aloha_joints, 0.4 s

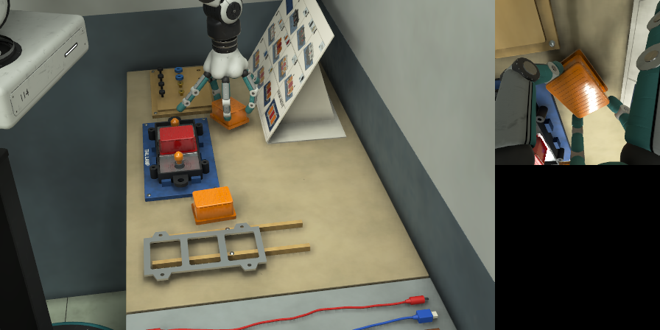R joints -55 57 93 0 30 95, 380 458 52, 0 0 -100, 76 -65 0, 80, tips 0 -43 149, 112 -36 130, 30 42 149, -29 40 149, -112 -36 130. Torso joints 858. Base. Camera 802 -985 901, -21 80 -57, 97 23 -3
[-0.958, 0.993, 1.620, 0.003, 0.523, 1.665, 0.51, 0.000, -0.043, 0.149, 0.112, -0.036, 0.130, 0.030, 0.042, 0.149, -0.029, 0.040, 0.149, -0.112, -0.036, 0.130, 0.858, 0.000, 0.000, 0.000]

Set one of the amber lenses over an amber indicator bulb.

[-0.980, 0.794, 1.869, -0.013, 0.504, 1.282, 0.41, 0.000, -0.038, 0.148, 0.114, -0.037, 0.128, 0.027, 0.037, 0.148, -0.026, 0.037, 0.148, -0.114, -0.037, 0.128, 0.858, 0.000, 0.000, 0.000]
